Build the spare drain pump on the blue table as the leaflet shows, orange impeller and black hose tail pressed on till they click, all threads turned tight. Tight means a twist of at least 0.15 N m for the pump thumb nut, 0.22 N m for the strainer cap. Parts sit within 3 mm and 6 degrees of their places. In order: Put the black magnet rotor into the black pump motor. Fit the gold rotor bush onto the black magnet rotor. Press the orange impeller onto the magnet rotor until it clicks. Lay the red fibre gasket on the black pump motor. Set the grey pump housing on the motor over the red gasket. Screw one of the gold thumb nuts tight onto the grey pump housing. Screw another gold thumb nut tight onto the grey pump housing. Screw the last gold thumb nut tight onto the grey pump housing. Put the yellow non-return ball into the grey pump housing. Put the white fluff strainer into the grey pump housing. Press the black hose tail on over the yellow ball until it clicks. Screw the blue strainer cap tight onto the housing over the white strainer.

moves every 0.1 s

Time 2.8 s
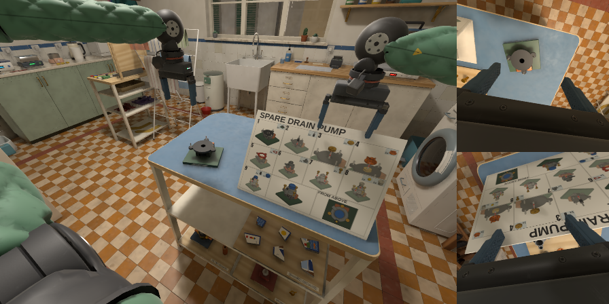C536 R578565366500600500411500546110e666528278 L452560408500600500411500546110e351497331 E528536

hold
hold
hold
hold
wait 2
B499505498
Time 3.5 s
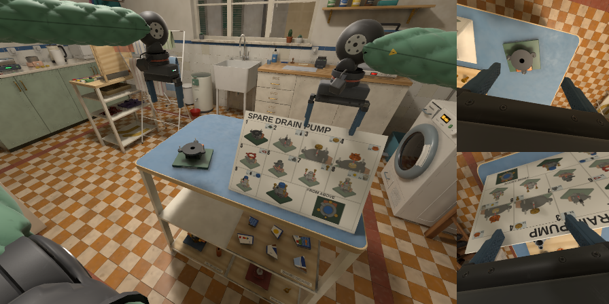C536 R573565369500600500410500543110e664528284 L445560406500600500410500543110e347497325 E526536

B497513494
B495523489
B494532485
B493539482
B491544480
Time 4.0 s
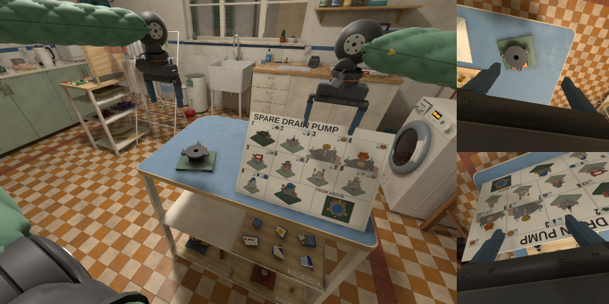C536 R572565369500600500410500543110e665528285 L445560406500600500410500543110e348498323 E526536

B490547478
B491547478
B492545480
B492542481
B493536483
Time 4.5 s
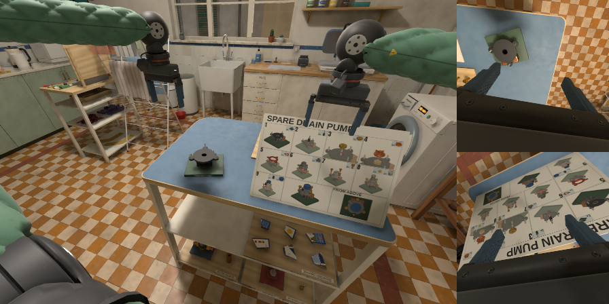C536 R573565369500600500410500543110e665528283 L446560406500600500410500543110e348497325 E526536

L501498498 B494527488
B496518492
B498509496
hold
B500501500
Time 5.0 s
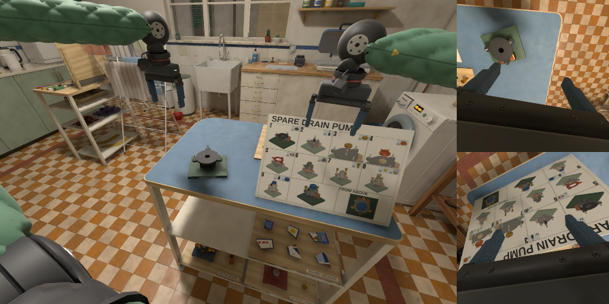C536 R574565369500600500410500543110e665528283 L446560406500600500410500543110e348497325 E526536

B500502499
B500502499
B499503498
B499505498
B499505497
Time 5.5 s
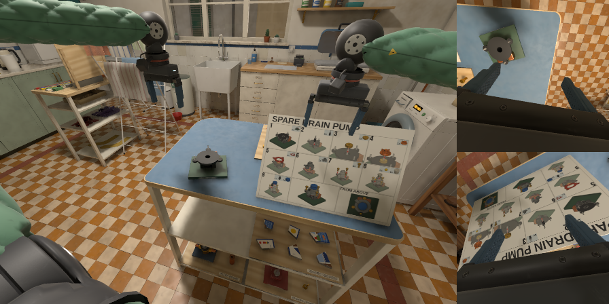C536 R573565369500600500410500543110e664528284 L445560406500600500410500543110e347498325 E526536

B499506497
B499507497
B498507496
B498508496
B498509496
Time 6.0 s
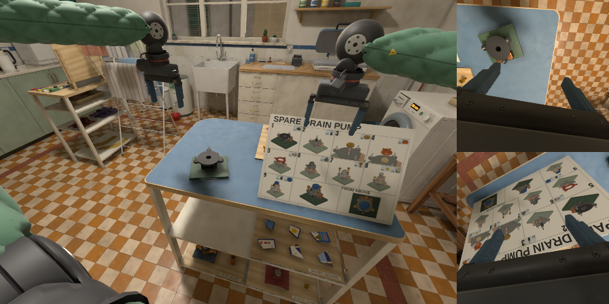C536 R573565369500600500410500543110e664528284 L445560406500600500410500543110e347498325 E526536

B498510496
B498510496
B498510495
B498510495
B498510495
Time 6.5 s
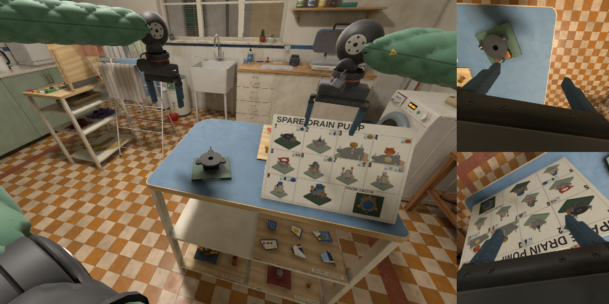C536 R573565369500600500410500543110e665528284 L445560406500600500410500543110e348497325 E526536

B498510495
B498511496
B498511496
B498510495
B498510495
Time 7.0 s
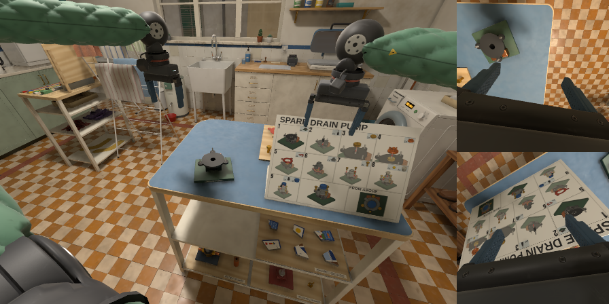C536 R573565369500600500410500543110e665528284 L445561406500600500410500543110e348497325 E526536

B498510496
B498509496
B498508496
B498508496
B498508496
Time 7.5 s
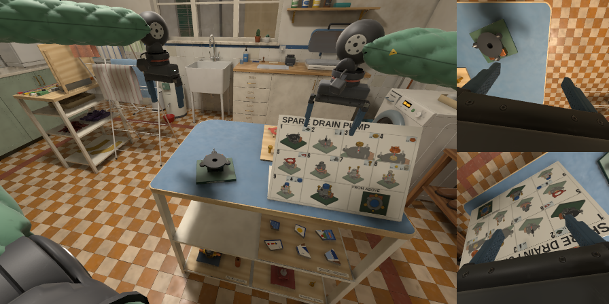C536 R573565369500600500410500543110e665528284 L445560406500600500410500543110e347497325 E526536

B498507497
B499506497
B499506497
B499505498
B499504498
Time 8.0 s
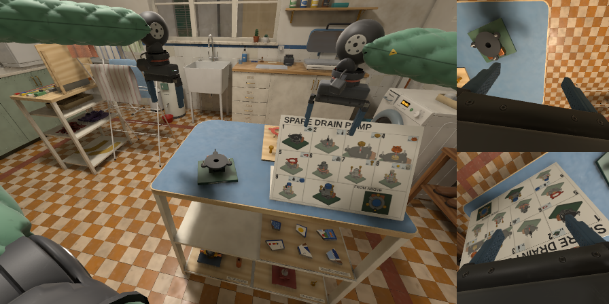C536 R573565369500600500410500543110e664528284 L445560406500600500410500543110e347497325 E526536

hold
B500502499
R501499498
hold
hold
hold
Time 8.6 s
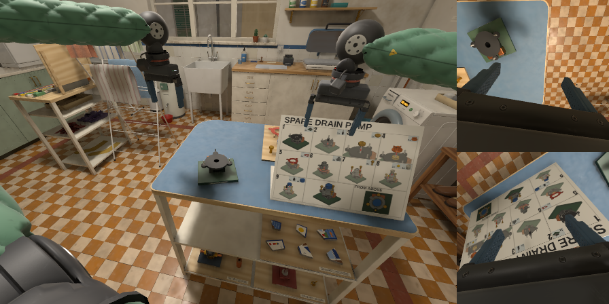C536 R573565369500600500410500543110e664528284 L445560406500600500410500543110e347497325 E526536

hold
hold
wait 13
L498498497500505500500
L495498496500511500500
L489498495500521500500
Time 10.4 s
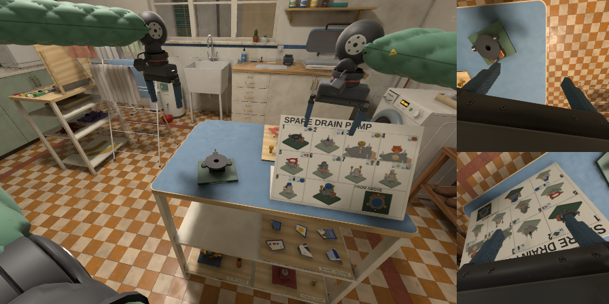C536 R573565369500600500410500543110e664528284 L445560405500600500412500548110e346499325 E526536

L484497494500532500500
L479497492500541500500
L476497491500548500500
L475497491500552501500
L474497490500552501500
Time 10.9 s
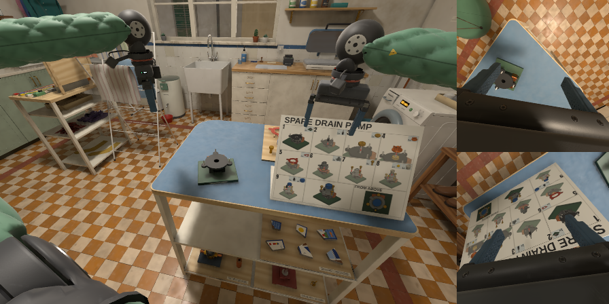C536 R573565369500600500410500543110e665528284 L433560402500600500476500597110e335520322 E526536

L475496490500552501500
L474497491500552501500
L474497491500551501500
L475497491500550500500
L484497493500533500500
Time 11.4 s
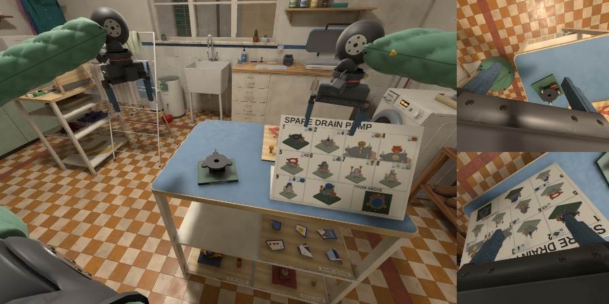C536 R573565369500600500410500543110e665528284 L420559398500600500560500580110e330552322 E526536

L492498495500517501500
L497498496500509501500
L497498496500508501500
L496498497500507501500
Re497502505 L496498497500507500500e499494498
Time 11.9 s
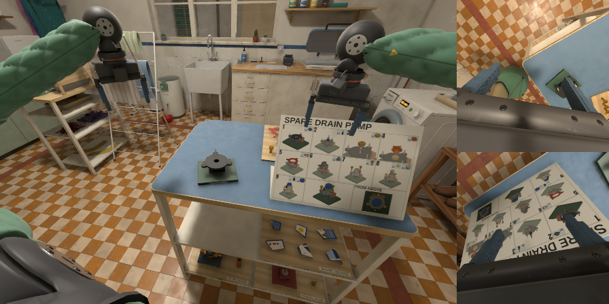C536 R573565369500600500410500543110e665528284 L416558397500600500582500557110e330559323 E526536

L496499497500507500500e498493497
L496499497500508500500e498492497
L497497497500508500500e498491498
L497497497500508500500
L497498497500508500500e498495499
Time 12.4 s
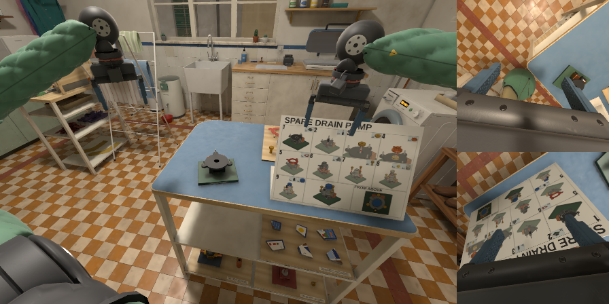C536 R573566369500600500410500543110e665528284 L414559396500600500590500544110e329559321 E526536

L497498497500508500500
Re497503505 L497499497500508500500e499492498
L496498497500508500500
Re497504505 L496497497500510500500e498492497
L496497497500509500500e499494499
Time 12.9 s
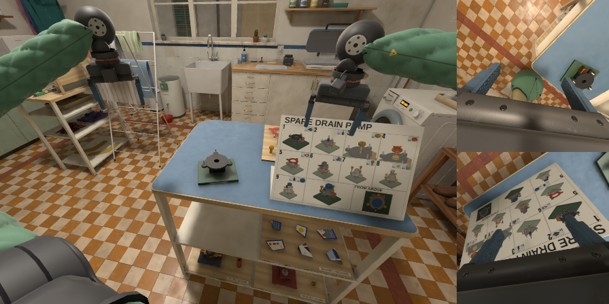C536 R573565369500600500410500543110e665528284 L411558395500600500595500530110e328559319 E526536

Re497503505 L496498497500510500500e499494498
L496498497500510500500e499496499
Re497503505 L496498496500510500500e499496498
L496498497501509500500e499497499
L496498497501510500500e499497499
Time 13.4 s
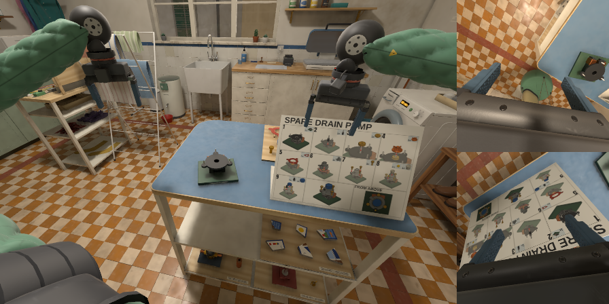C536 R573565369500600500410500543110e665529284 L409558395500600500599500512110e327558316 E526536

Re497501504 L495497497500511500500e499496498
L496498497500509500500e499496499
L498498497500506500500
hold
hold
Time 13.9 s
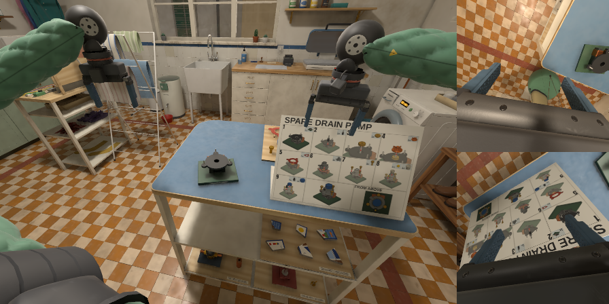C536 R573566369500600500410500543110e665528284 L407558394500600500600500500110e326558315 E526536

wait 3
L501497497
hold
L501497498
hold
hold
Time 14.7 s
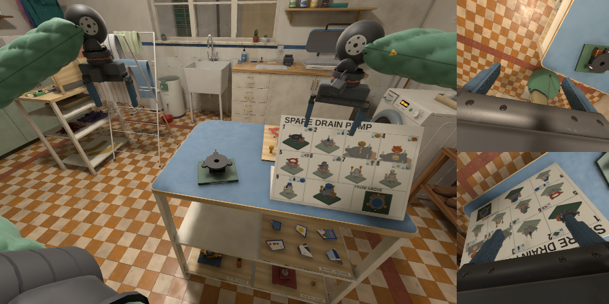C536 R573565369500600500410500543110e665528284 L407557394500600500600500500110e326558315 E526536

R502497496 L502498498500495500500
R505495493500501500500 L505499498500489500500
R509492487500502500500 L509499498500479501500
R512490482500503500500 L513499499500468501500
R515487478500504500500 L517499499500460500500
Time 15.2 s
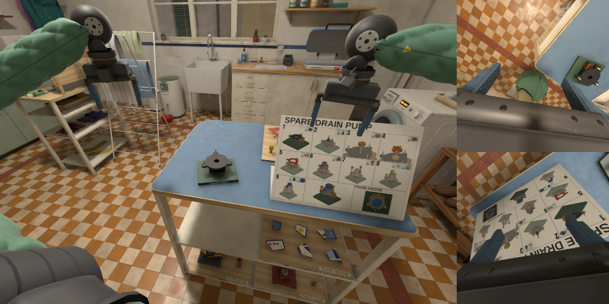C536 R577563364500600500411500545110e668527279 L411558394500600500595500531110e327556317 E526536

R518485476500504500500 L519500498501454500500
R518484474500504500500 L520500498501450500500
R518485474500505500500e511495478 L520500499500451500500
R518485474500505500500e511494477 L520500499500451500500
R518484474500504500500 L520500499500451500500
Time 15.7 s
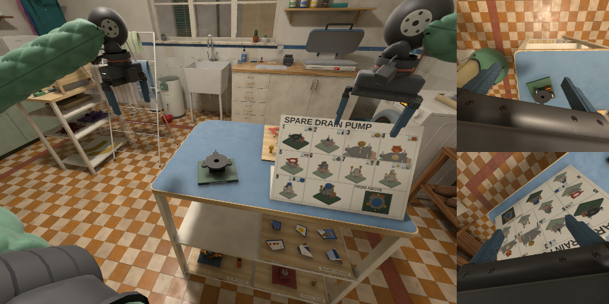C536 R586555352500600500415500553110e675524265 L421559394499600500533500594110e330552323 E526536

R518484473500504500500 L520500498500450500500
R519485474499504500500 L520500498500450500500
R519484474499504500500 L520500499501450500500
R519484474500505500500 L520501499501451500500
R517486476500504500500e507497477 L519500499500454499500
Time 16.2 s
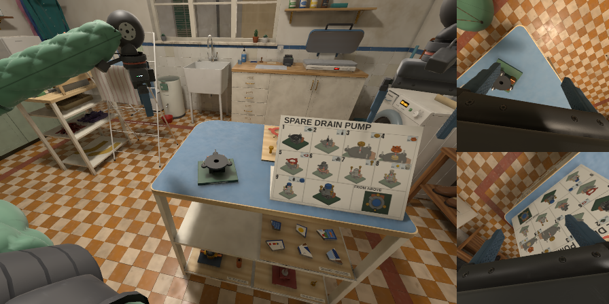C536 R596547338500600500420500560110e681524250 L432560394499600500443499582110e334547329 E526536

R515488478500504500500 L516499499500460499500e508484509
R511490483500503500500 L512499499500469500500
R507493489 L509498498501476500500
R505496494499501500500 L505499498500487500500
R502498497 L502499499
